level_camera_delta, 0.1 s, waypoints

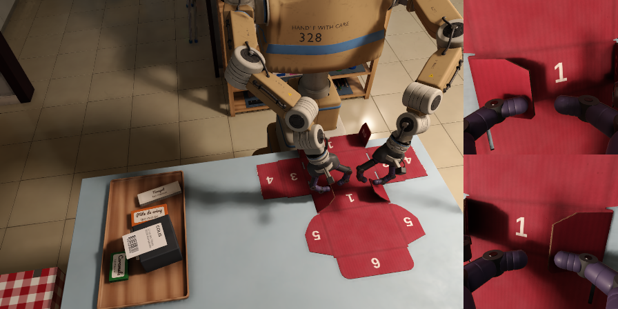R 246 1000 696, 40 91 -8, -91 38 -17, 25, tips 0 -20 130, 0 21 132. L 352 1001 709, -36 92 -17, -92 -38 -6, 24, tips 0 21 130, 0 -20 133. Base. Camera 1054, -5 76 65, 100 7 0

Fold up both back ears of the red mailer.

R511518501501499491501t500500500i500501500 L488518498498501510502t500499499i500498500 B500501500
